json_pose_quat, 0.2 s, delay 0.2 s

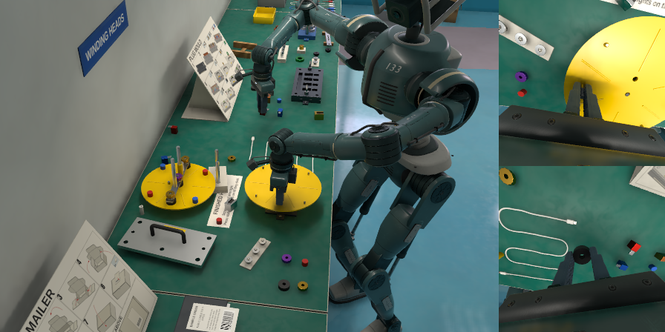R 338 -380 120, 0 1 -100, -3 -100 -1, 29. L 480 100 100, 0 0 -100, -54 -84 0, 7. Base. Camera 1008 1190 1135, -29 -74 -60, -93 37 0
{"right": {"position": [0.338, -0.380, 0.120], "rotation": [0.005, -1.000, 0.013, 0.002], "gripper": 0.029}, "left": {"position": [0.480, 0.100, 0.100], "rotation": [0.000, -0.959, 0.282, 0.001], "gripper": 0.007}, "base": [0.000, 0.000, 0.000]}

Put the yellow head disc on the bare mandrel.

{"right": {"gripper": 0.000}, "left": {"position": [0.479, 0.100, 0.097], "rotation": [-0.006, -0.959, 0.282, 0.002], "gripper": 0.000}}
